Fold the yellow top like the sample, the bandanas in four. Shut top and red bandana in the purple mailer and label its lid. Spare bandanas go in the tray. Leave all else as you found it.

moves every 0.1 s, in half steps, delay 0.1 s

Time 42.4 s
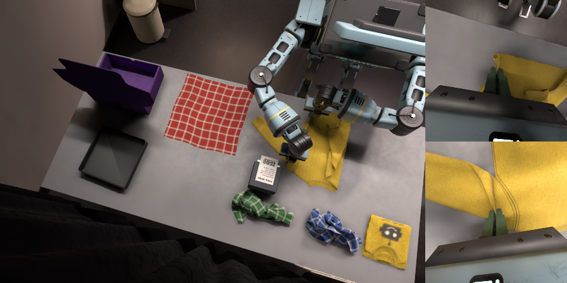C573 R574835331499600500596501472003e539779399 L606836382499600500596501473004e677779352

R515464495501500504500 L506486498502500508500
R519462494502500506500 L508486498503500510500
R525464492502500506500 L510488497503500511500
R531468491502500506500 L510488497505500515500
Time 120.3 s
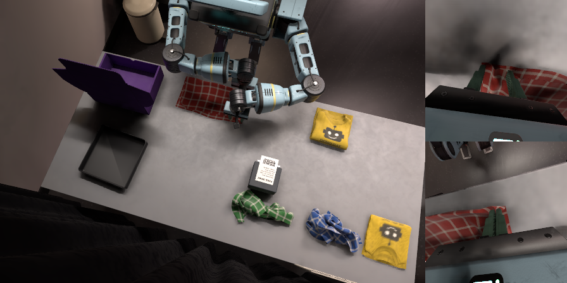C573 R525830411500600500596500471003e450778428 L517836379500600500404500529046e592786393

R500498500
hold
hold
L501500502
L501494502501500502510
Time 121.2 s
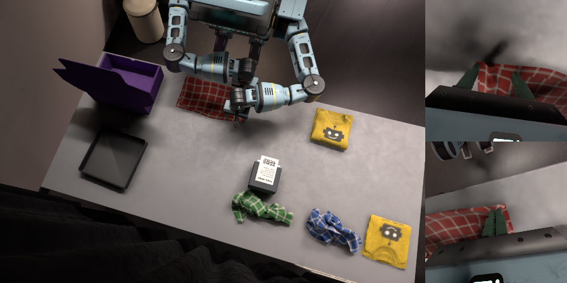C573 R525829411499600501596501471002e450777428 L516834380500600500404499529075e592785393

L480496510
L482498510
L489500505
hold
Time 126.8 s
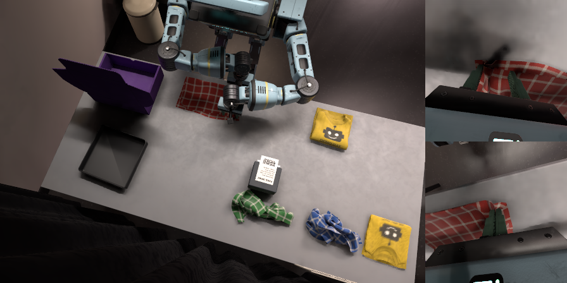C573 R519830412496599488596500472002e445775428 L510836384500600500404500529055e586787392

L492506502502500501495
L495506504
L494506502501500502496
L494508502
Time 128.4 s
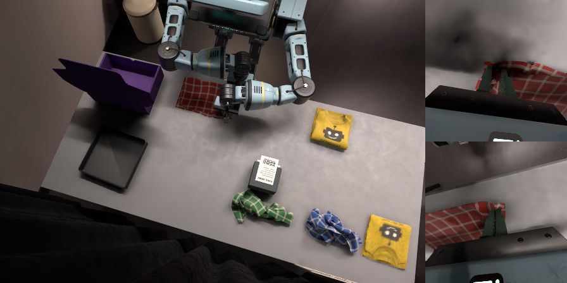C573 R519830412496599488596500472002e445775428 L506836385500600500404499529019e583787391

L494508502500500500495
L494506502
L494506502502500501495
L494506502501500502495
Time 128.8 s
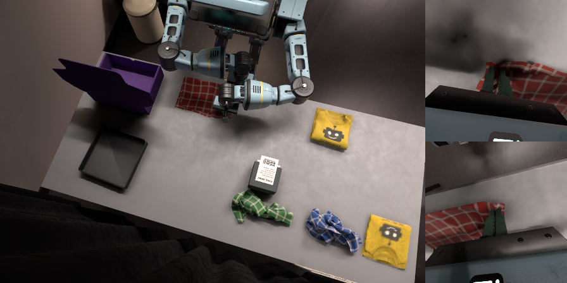C573 R519830412496599488596500472002e445775428 L505836386500600500404500529011e581787391

L496508501500500500500
hold
L498506501
hold
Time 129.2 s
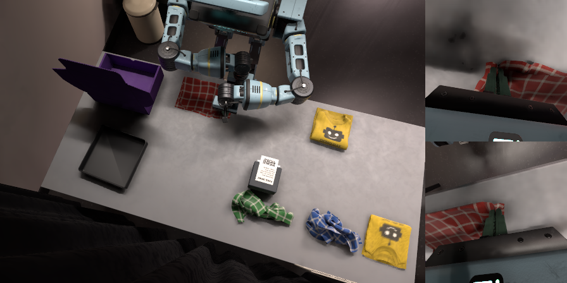C573 R519830412496599488596500472002e445775428 L505836386500600500404500529004e581787391

hold
R496494501 L496500501
R490488503499500498500 L492494502502500499500
R484480503499500496500 L489482503501500498500
R481474506499500496500 L487472504503500495500
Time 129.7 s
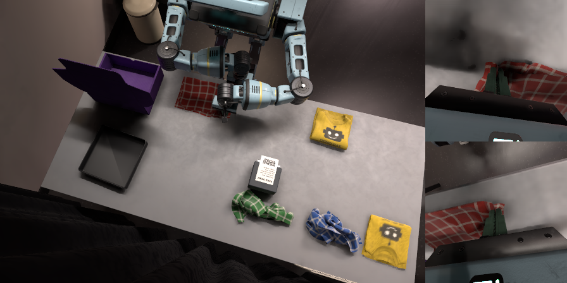C573 R518828412497599488596500472002e444774428 L504836386500600501404500529004e580787391

R475470508499500496500 L481468506503500495500
R469468509499500496500 L477468507503500495500
R464466511499500496500 L473468508501500496500
R462464512498500494500 L471472509501500496500
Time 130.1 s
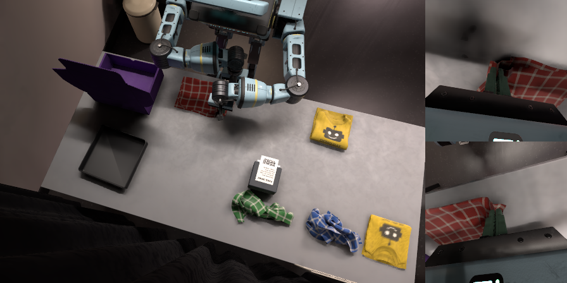C573 R513822414500599487596497472002e437772430 L500829387504600502404503529004e574784391

R462464512498500494500 L469474509501500496500
R460464512500500494500 L467474510501500496500e459466504
R458468513501500496500 L466478510498500494500e458456506
R457472515499500496500 L466480510498500494500e459468508
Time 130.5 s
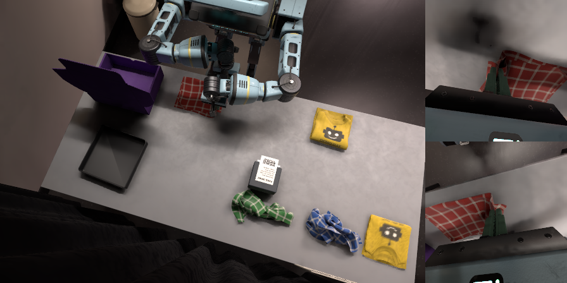C573 R505814416504599486596492472002e426769433 L494824389507600503404506529004e566779392

R456478513498500494500 L466484512501500496500e457484509
R458486513498500494500 L469490509501500496500e461488510
R458496513499500496500 L471498509499500496500
R458506513499498496500 L471504509499502496500
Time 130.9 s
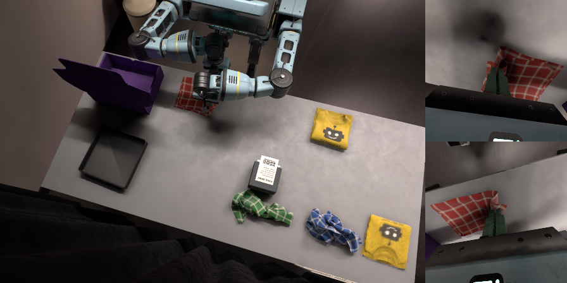C573 R495809419508598485595488472002e416768438 L486820392511599503405510529004e556774393

R458518513500498494500 L473512508499502496500
R458524513498500494500 L473516508499500496500
R458530513499500496500 L475520508499500496500
R458532513499500496500 L475520508499500496500
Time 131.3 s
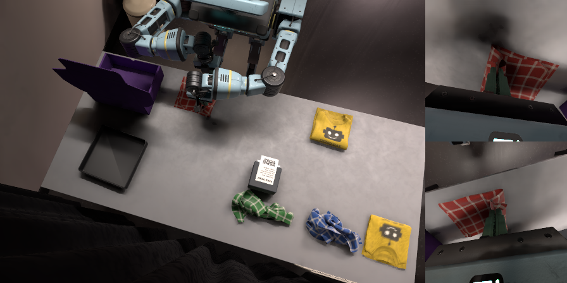C573 R486812422512598484595484473002e405773445 L480822393514599502405513529004e549774396

R458534513498500494500 L475522508497500497500
R460536512498498494500 L477522507497500497500
R462536512500498494500e456522547 L478520509498500494500
R464534511500500494500 L479520506498500494500
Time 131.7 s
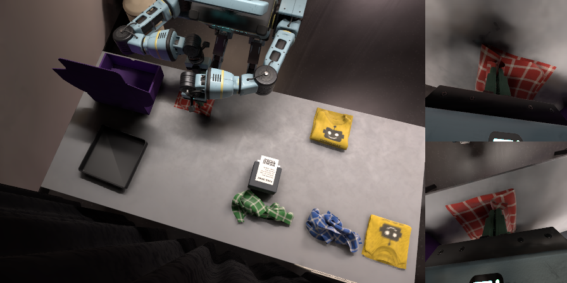C573 R477820425516597482594480474002e395779454 L475827395517599500406516529004e542776398

R466534510500500494500 L479520506498500494500
R469534509500500494500 L481520506498500494500
R473532508500500494500 L483518505498502494500
R479528506 L487516504
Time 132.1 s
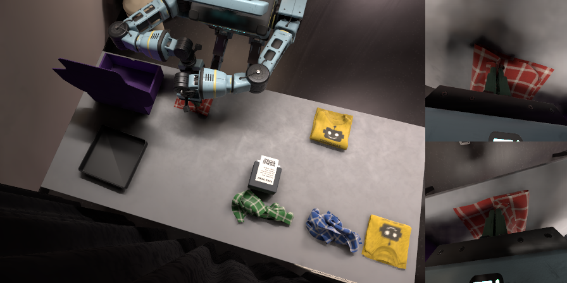C573 R470827427521596483593475474002e387784464 L471831396522598499407521529004e535778402

R485520505499498496500 L490512503499500496500
R490514503 L494510502
R494508502 L496506501
hold
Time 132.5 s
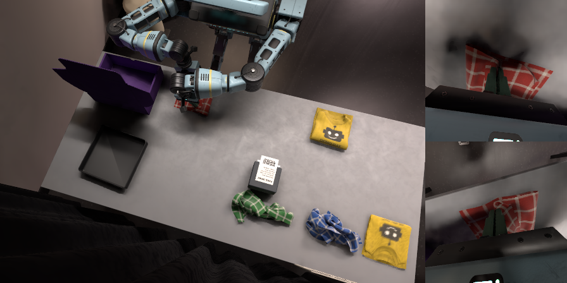C573 R466832428524596482593472475002e383788470 L468834397524597498407524529004e531779404

hold
hold
R500500500501500502505 L500500500501500502503
R498500501502502506510 L498500501502500506508
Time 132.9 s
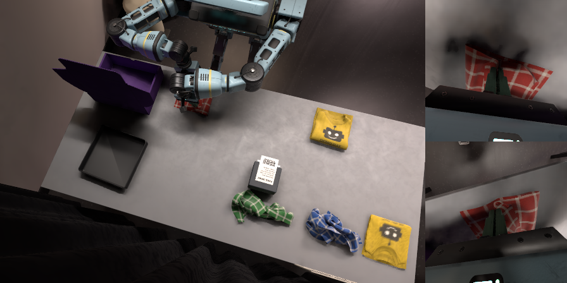C573 R466833428523596482593473475004e383788470 L468834397524597498407524529004e531779404

R498502501503502510500 L496500499503498510500
R496504501506502513503 L494500500504498513503
R494504502507500517500 L490502501503500516500e519500488
R493504504510500518500 L484502501504500520500e519500488
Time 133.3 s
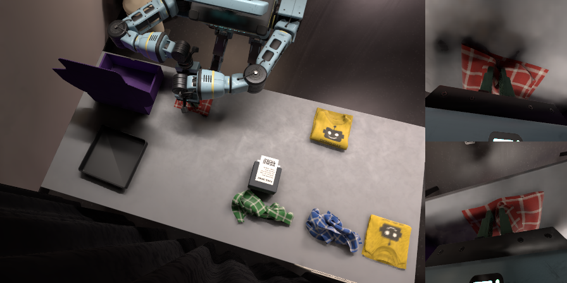C573 R465833429516598485594481473015e385787467 L467834397516599501406515529015e534780402

R489506505510502518500 L477502501504498520500
R487504506510502518500 L474504504504498520500
R487504506508502512500 L472502504503500516500
R485502507506500506500 L472500504500500513500
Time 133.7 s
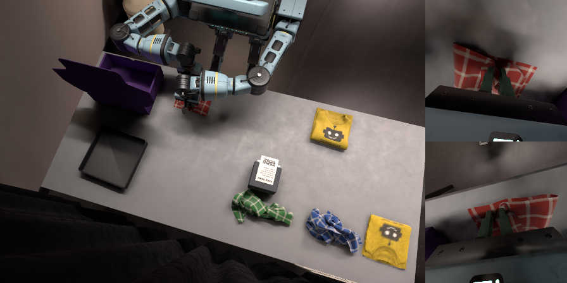C573 R463834430503600492596495472015e389785461 L462835398502600503404501529015e537781400

R483502507503500503500 L473500506499500509500
R483500507503500503500 L475500506500500506500
R483500507 L474500504500500506500
R483502505504500501500 L473500506500500508500
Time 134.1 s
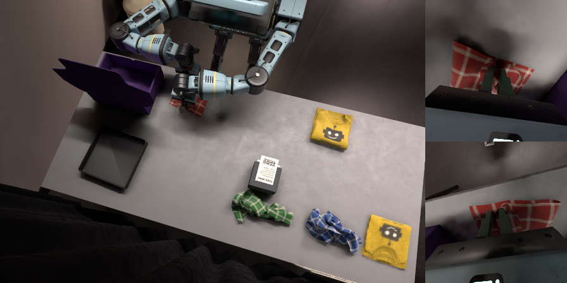C573 R459834431500600495596498471015e388785462 L456835399496600503404496529015e535782401

R483502505504500501500 L473500506500500508500
R483500505 L475500506500500508500
R483500505502500501500 L475498506501500510500
R483500507 L475498506503498511500
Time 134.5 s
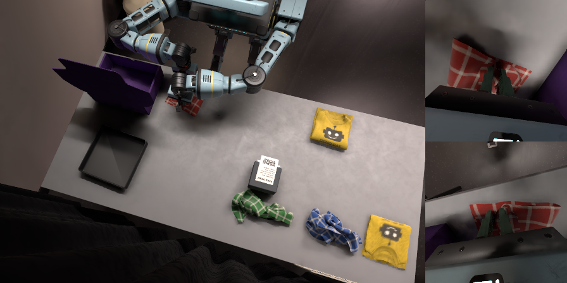C573 R456834433500600497596499471015e386785465 L451835400490599503405489529015e533783403

R481500508502500499500 L473500506503498511500
R481500506e489492520 L473500506503500511500
R481500506502500499500 L475498508503500511500
R481500506 L477498507503500511500
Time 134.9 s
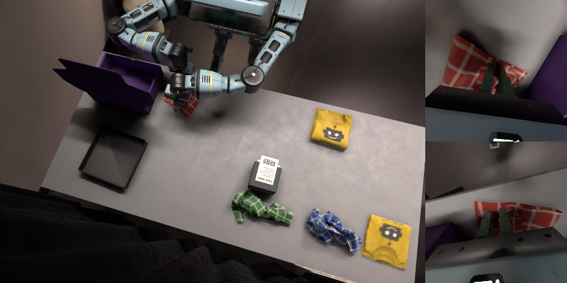C573 R452834434500600498596500471015e383784469 L445834401482598506406481528015e531785404

R485500505502500499500 L479498506503500510500
R487500504 L481498506502500508500
R490500503502500499500 L487500504502500506500
R492500502 L490502503501500504500
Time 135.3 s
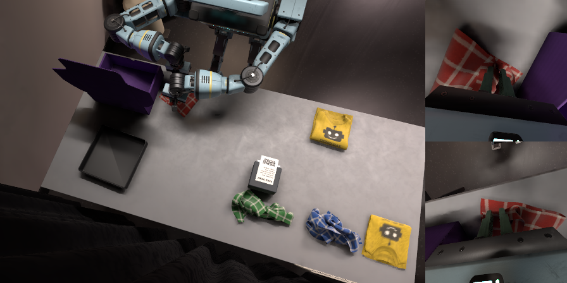C573 R448834435500600500596500471015e381784473 L441834402475597508407474527015e531786405

hold
hold
hold
R500498500 L501498498498500501509
R500494500500500500503 L501494498498500499520
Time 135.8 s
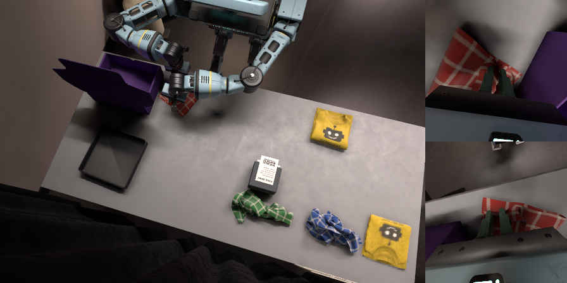C573 R448834435500600500596500471015e381784474 L440834403474596508408473527015e530787405

R500486500 L506488498498500494500
R500474500501500502509 L508478500498500492506
R500452500 L513452496498500492500e494460500
R501436502500502500503 L519432494497500490500
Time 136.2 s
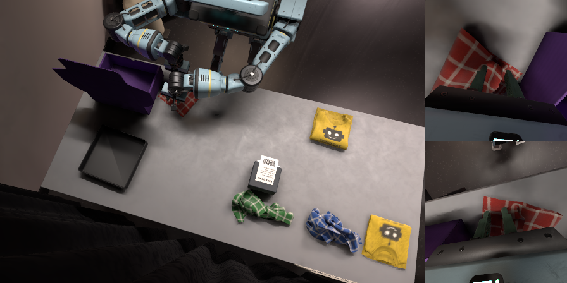C573 R448831435500600500596500471027e381782473 L441831402477597506407476528039e530785405

R499442504500504500500 L527438492497492490500
R499456504500508500500 L531458491499484490500
R497466505500512500500 L537470485501476491500
R495472506500514500500 L543476483501470491497
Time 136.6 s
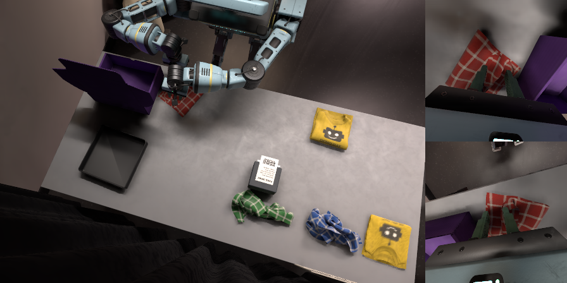C573 R448819436500600500595500468030e381777473 L446819401484599504404483522039e531776404

R492474509500514500500 L551480482500468492500
R490476509500514500500e494484514 L555480481500468492500
R489480512502514499500e495482516 L560482478501470491500
R485482513500514500500 L568486475501470491497e552482478
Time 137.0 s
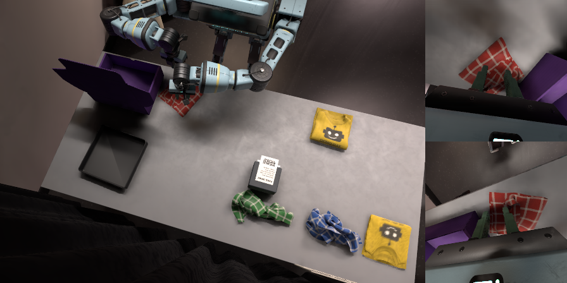C573 R446813438500600500591500459030e380773475 L457814397488599501401488499036e538773400

R483484513500514500500 L573488473502468493500
R481486514501514502500 L579488472502468493500
R480488517501514502500 L583492471501470491500
R478490517500512500500 L584494468500472492500
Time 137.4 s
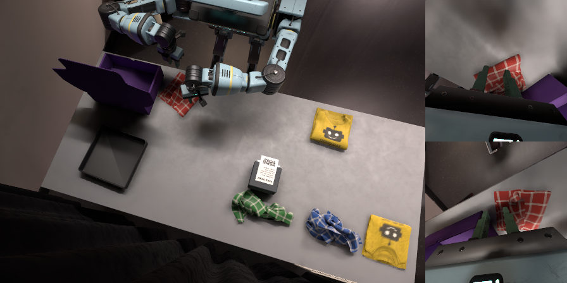C573 R443810441500600500586500449030e378771480 L472811391493600500403493476033e551771395

R480494517500510500500 L577496470500474494500
R483498513502510499500 L568498475502478493497e556494491
R486498510502508499500 L553500482501484496500
R490498507500506500500 L538498486501488496500
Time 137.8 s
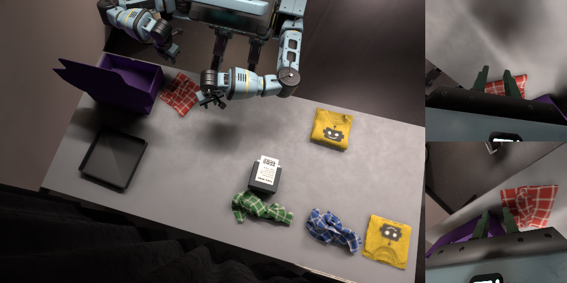C573 R439808444500600500581500442030e376771486 L489810385498600499410498457033e565770392

R495500504 L520500492
hold
L500500500
hold
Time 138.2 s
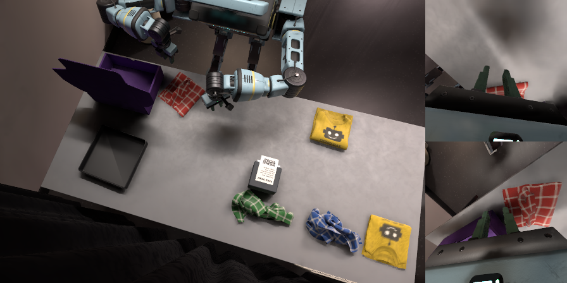C573 R437808445500600500580500440030e376772488 L494810383500600500412500453030e569770392

hold
hold
R503500491499500498497 L494500502503498503503
R508500479497500497493 L489502503506494506507
R514502464494502494500 L481504508511488509500
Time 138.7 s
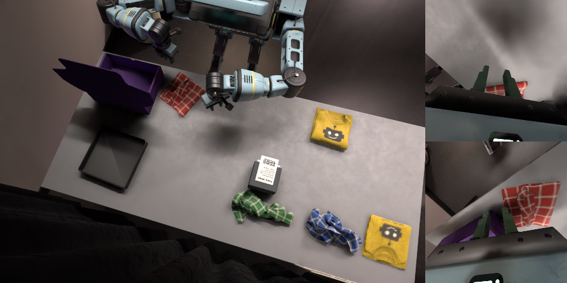C573 R438808444501600500580499440023e376772487 L493810384498600501412499452037e569770392

R520504454493502492494 L476506511517486514506
R524508447493504490500 L467510514522484516500
R527510444491504490494e512502469 L463516515522482516506
R529514445491504490500 L458520521522480516500
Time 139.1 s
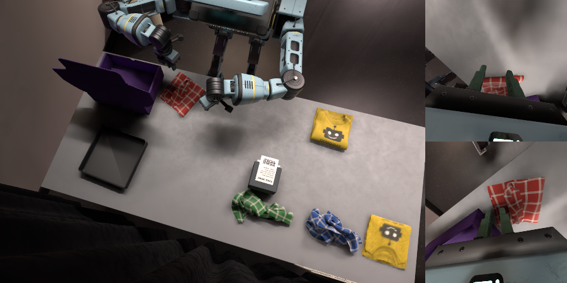C573 R442809434507600495578491438011e378773482 L488812386488598513419498442049e568774391

R532516446490504488496 L455524524522480518506
R534520448490502488500 L453526525522480518500
R533524450490502488495 L453528525522480518505e501538502
R534528454490504488500 L452532527522482518500e497540503
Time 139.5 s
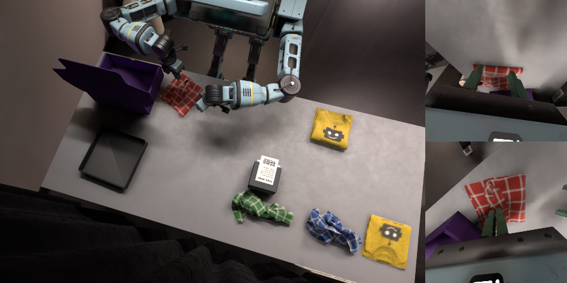C573 R449813422515598488576481438000e380775475 L478817391472592526428498430060e567782391

R537532457490504488500 L453534531522486518500e497546505
R535548462490502488500 L454538535518492518500
R532558469491500490500 L457540538513496517500
R525552478491500492500 L466536533510500514500
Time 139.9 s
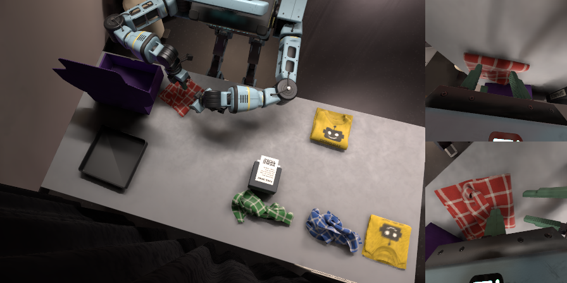C573 R456822413522596481572471438000e383780470 L468825398458583536435500424060e565792392

R519540486494500494500 L478526523509500510500
R508522493 L489514512
hold
hold
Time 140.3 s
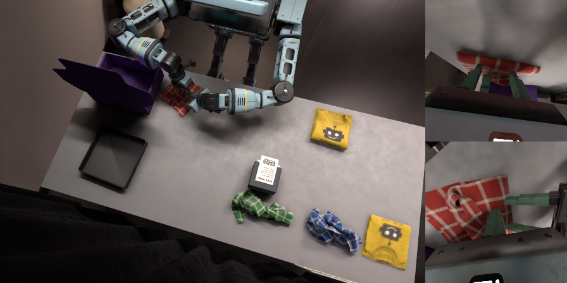C573 R460829410526594478571466439000e384786468 L463830403453579540435500424060e564799394

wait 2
L500502500
L500506500
L500510500
L500510500
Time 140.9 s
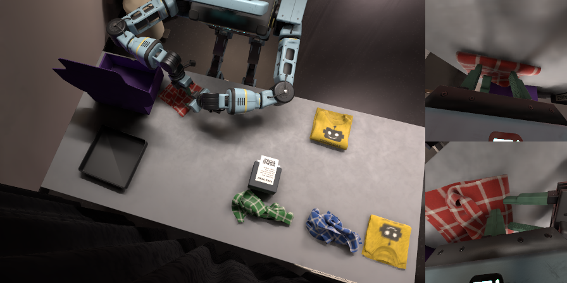C573 R459829410526594478571466439000e384786468 L464831403453579540435500424060e564799394

L500510500
L500510500
L502512499
L502512499
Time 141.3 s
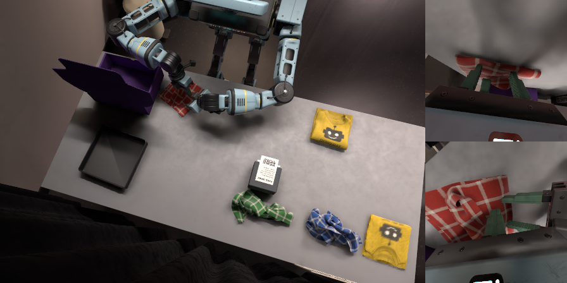C573 R459829410526594478571466439000e384786468 L464833403453579540435500424060e564800394

L500512500
L500510500
L500508500
L500498500
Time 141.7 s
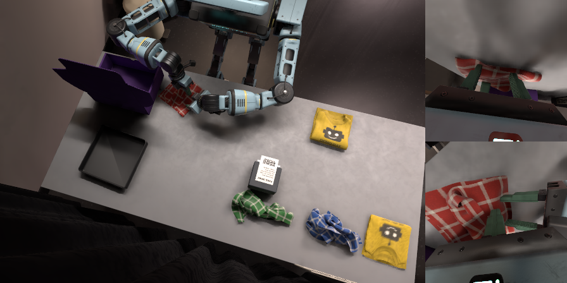C573 R459829410526594478571466439000e384786468 L464835403453579540435499424060e564802395

hold
L500500500
hold
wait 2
R499506498
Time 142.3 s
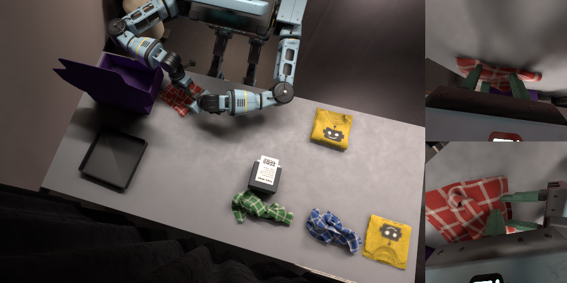C573 R459829410526594478571466439000e384786468 L464835403453579540435500424060e564802395

R499512496
R497518497 L500502500
R497520497502500501500
R495518497503500503500
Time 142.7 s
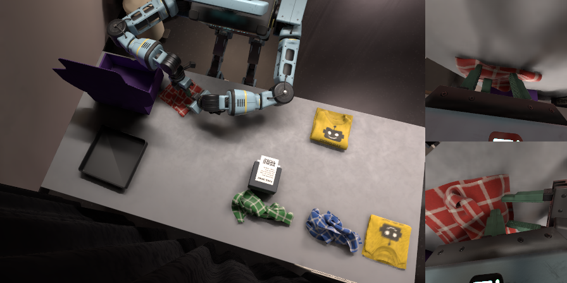C573 R459832410526594478571466439000e384787468 L464835403453579540435500424060e564802395

R494514500506500506500
R489508505507500508500
R483502512509500510500
R478500517510500512500 L500502500
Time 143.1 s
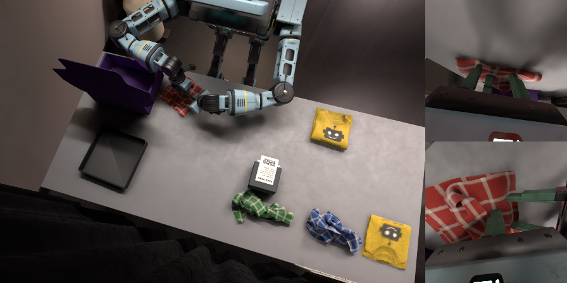C573 R457835410521596482573473437000e385788467 L464835403453579540435500424060e564802395

R475502520510500512500
R472502525510500512500
R470502526510500514500
R472502525510500514500
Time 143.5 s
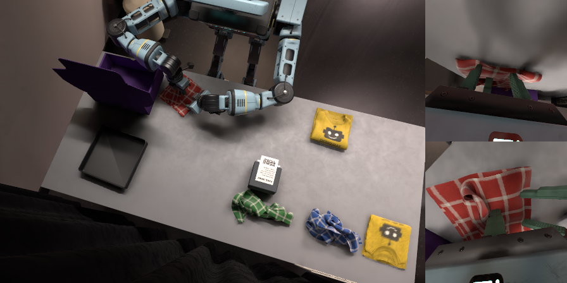C573 R451835415512599489575484436000e384786468 L464835403453579540435500424060e564802395

R473500523510500512500
R473500523512500511500
R475500520512500513500
R477500520510500514500
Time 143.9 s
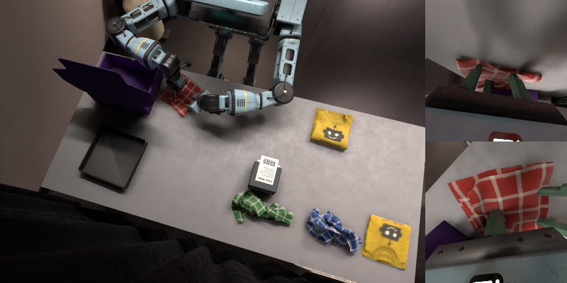C573 R446835420503600498576496435000e383784469 L464835403453579540435500424060e564802395

R477500520510500514500
R475500520512500513500e501486498
R477500520512500513500
R477500520510500514500
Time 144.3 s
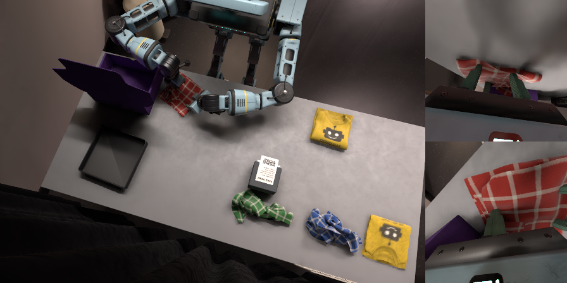C573 R440835425494600506576509435000e383783469 L464835403453579540435500424060e564802395

R479498519510500514500
R480498517510500512500
R483500513509500510500
R486500510506500506500
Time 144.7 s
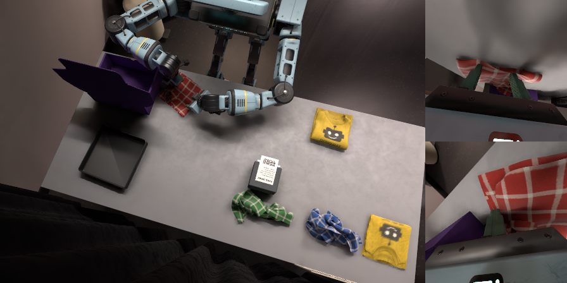C573 R436834429485598513574520436000e384781469 L464835403453579540435500424060e564802395

R492500507504500505500
hold
hold
hold
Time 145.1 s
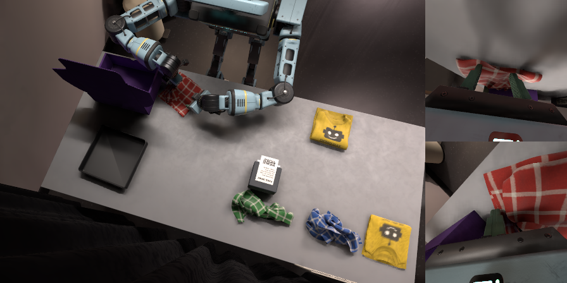C573 R435834430482597516574524437000e384781468 L464835403453579540435500424060e564802395

R500486500
R500472500497500497500
R501464498494500494500
R505460490490500488500
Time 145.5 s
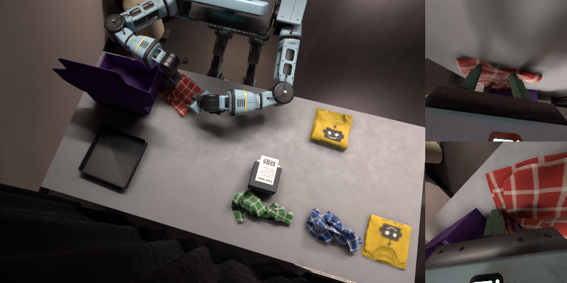C573 R435830430483598514574522436000e383780469 L464835403453579540435500424060e564802395

R521462473487500483500
R537468455483500478500
R545478442480500477500
R547488440480500477500e508502485
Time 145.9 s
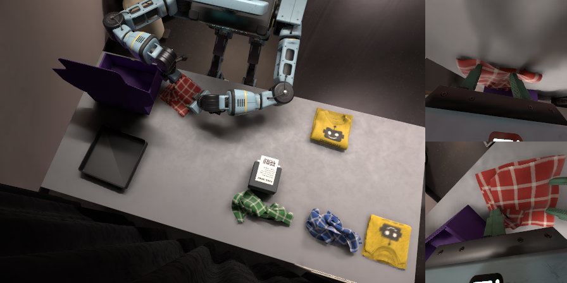C573 R440823423497600503576505435000e383778470 L464835403453579540435500424060e564802395

R543498441480500475500e504504493
R538506445478500475500e501516498
R533516450478500475500
R530522455480500477500
